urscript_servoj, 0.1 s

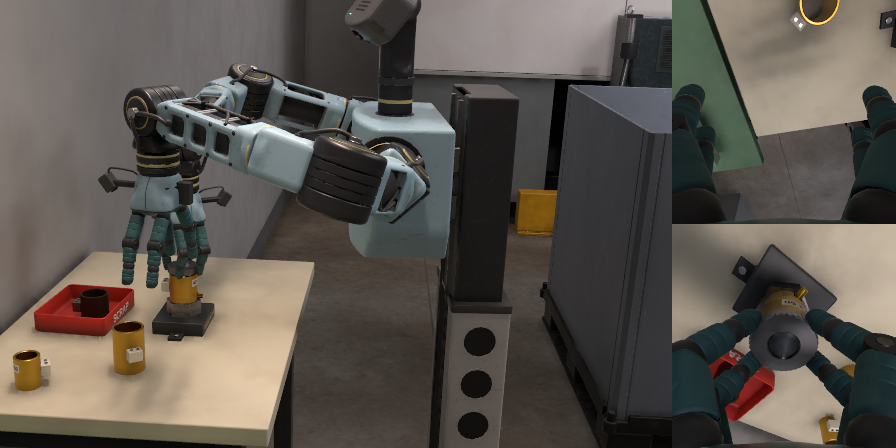R joints 108 -1 -104 82 -70 79 136, 419 88 963, 0 0 -100, -54 84 0, 30, tips 19 -23 130, 19 23 131, -19 24 131, -19 -25 131. L joints 137 73 -121 113 107 -98 112, 408 329 1051, 0 0 -100, -27 -96 0, 112, tips 19 66 131, 19 -66 131, -19 -67 131, -19 66 131. Torso joints 665. Base. Camera 178 1471 1450, -2 -96 -28, -100 1 3
servoj([1.8868, -0.0207, -1.8103, 1.4307, -1.2219, 1.3813, 2.3797]) # right
rq_move(186) # right
set_thumb([0.019, -0.023, 0.130]) # right
set_index([0.019, 0.023, 0.131]) # right
set_middle([-0.019, 0.024, 0.131]) # right
set_ring([-0.019, -0.025, 0.131]) # right
servoj([2.3905, 1.2737, -2.1044, 1.9731, 1.8759, -1.7175, 1.9583]) # left
rq_move(0) # left
set_thumb([0.019, 0.066, 0.131]) # left
set_index([0.019, -0.066, 0.131]) # left
set_middle([-0.019, -0.067, 0.131]) # left
set_ring([-0.019, 0.066, 0.131]) # left
set_torso([0.665])
set_base([0.000, 0.000, 0.0000])

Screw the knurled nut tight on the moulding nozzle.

servoj([1.9221, -0.0339, -1.8453, 1.4235, -1.1760, 1.3563, 2.8455]) # right
rq_move(220) # right
set_thumb([0.018, 0.004, 0.117]) # right
set_index([0.019, -0.019, 0.104]) # right
set_middle([-0.019, -0.019, 0.105]) # right
set_ring([-0.019, 0.020, 0.105]) # right
set_thumb([0.018, 0.066, 0.131]) # left
set_index([0.019, -0.067, 0.131]) # left
